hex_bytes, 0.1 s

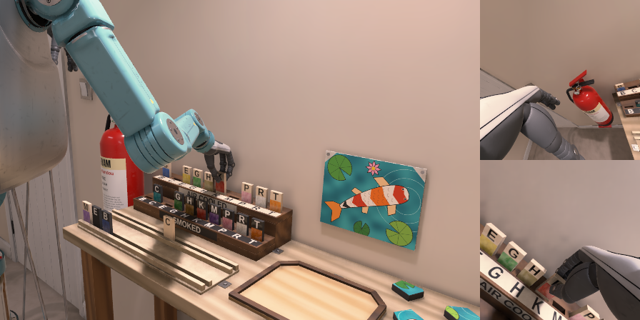R -49 351 1129, 12 98 15, 66 -19 73, 4, tips 15 37 124, 21 55 125, 4 57 125. L -501 47 1156, 0 100 0, -9 0 -100, 96, tips 15 12 123, 21 -106 124, 4 -106 125. Base. Camera 489, 1 26 97, 100 -3 0

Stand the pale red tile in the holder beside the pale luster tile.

7FD7FD816800800800FFF800800800800800800800800800800800800800800800000800800800800800800800800800800800800
